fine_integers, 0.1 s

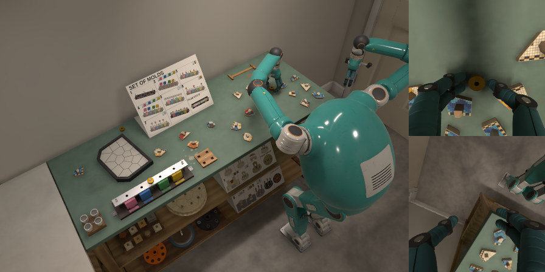R 287 -390 109, 0 -1 -100, -51 86 0, 67, tips 0 -43 145, 12 42 147, -12 42 147. L 566 -94 18, 0 0 -100, 96 27 0, 39, tips 0 29 146, 12 -28 147, -12 -28 147. Base. Camera -499 972 1354, 57 -31 -76, -55 -83 -7
28675,-39009,10852,8262,-30253,61,6746,0,-4280,14532,1152,4177,14659,-1151,4174,14660,56603,-9381,1810,19007,25008,62,3946,0,2851,14590,1152,-2780,14686,-1151,-2829,14666,0,0,0

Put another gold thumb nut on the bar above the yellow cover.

28672,-39012,10848,8263,-30252,61,6808,0,-4309,14534,1151,4210,14660,-1151,4207,14661,56578,-9391,1785,18988,25020,58,3660,0,2408,14589,1152,-2339,14685,-1151,-2388,14665,2,10,-1
